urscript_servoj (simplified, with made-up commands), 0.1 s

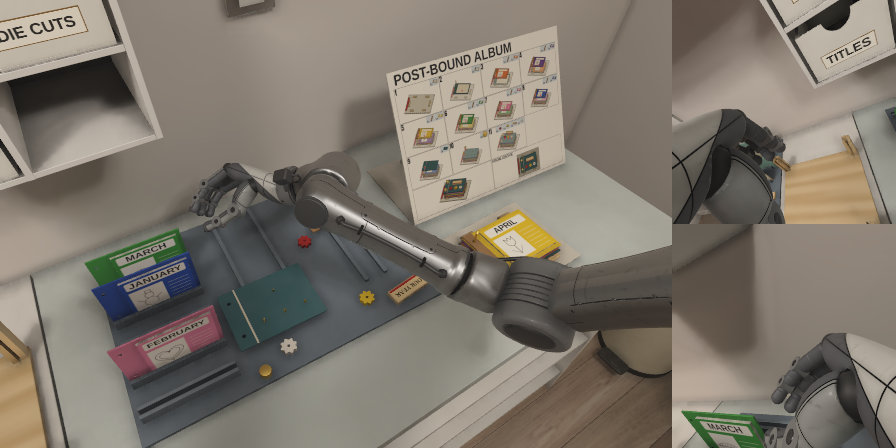R joints 23 14 -8 88 33 -39 47, 773 -181 910, 37 76 -54, 92 -36 12, 24, tips 15 30 134, 25 71 135, 6 71 135, -11 71 131. L joints 64 64 -48 117 58 -85 63, 674 252 1166, 0 0 -100, -100 0 0, 104, tips 9 10 133, 25 -112 135, 7 -113 135, -11 -113 131. Torso joints 788. Base. Camera 280 118 1473, 40 -54 -74, -81 -59 0
right: servoj([0.3942, 0.2465, -0.1343, 1.5287, 0.5820, -0.6807, 0.8262])
right: rq_move(195)
right: set_thumb([0.015, 0.030, 0.134])
right: set_index([0.025, 0.071, 0.135])
right: set_middle([0.006, 0.071, 0.135])
right: set_ring([-0.011, 0.071, 0.131])
left: servoj([1.1214, 1.1172, -0.8392, 2.0494, 1.0189, -1.4922, 1.1009])
left: rq_move(0)
left: set_thumb([0.009, 0.010, 0.133])
left: set_index([0.025, -0.112, 0.135])
left: set_middle([0.007, -0.113, 0.135])
left: set_ring([-0.011, -0.113, 0.131])
set_torso([0.788])
set_base([0.000, 0.000, 0.0000])

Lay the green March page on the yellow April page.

right: servoj([0.4025, 0.2256, -0.1515, 1.5045, 0.4992, -0.6475, 0.9151])
right: set_thumb([0.015, 0.031, 0.135])
right: set_index([0.025, 0.070, 0.135])
set_base([0.000, 0.000, 0.0002])
